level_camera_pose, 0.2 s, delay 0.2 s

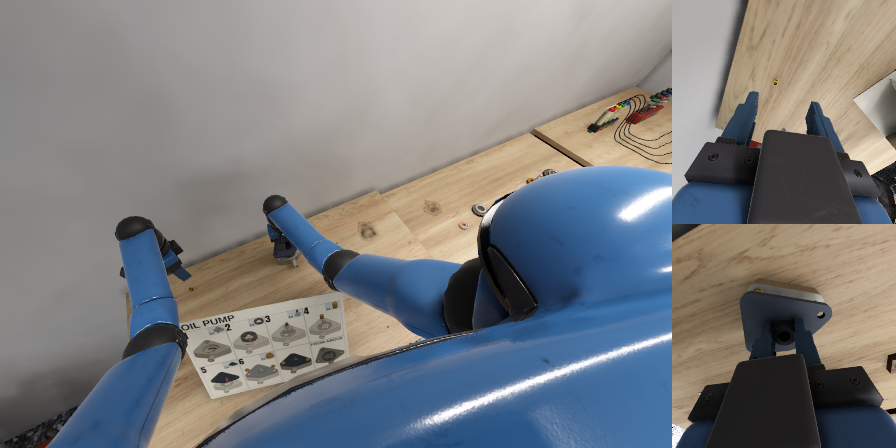R -183 824 484, 0 100 0, 96 0 29, 27. L -502 752 351, 0 100 0, 70 0 -71, 62. Base. Head -28 55. Camera 910, 0 82 57, 100 0 0
R454706371500600500596500529027 L374688338500600500570500429062 B500500500 E500500

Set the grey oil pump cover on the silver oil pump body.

R454708371500600500596500529014 E501500
